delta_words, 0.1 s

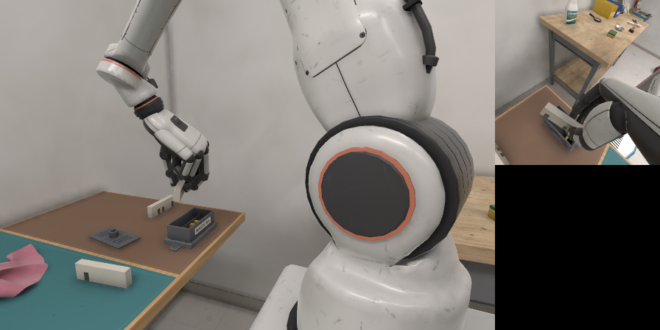R -166 208 697, -18 94 29, 98 20 -3, 12, tips 21 48 177, 34 81 178, 9 81 179, -14 61 79, -31 59 72. Base. Camera 1190, 0 23 97, 100 0 0

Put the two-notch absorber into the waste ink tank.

R right 18 down 1 near 5 tipnear 6 cw 7 tipright 2 close 12t501512496i499494498m499493497r500500499l501500501 B500500500
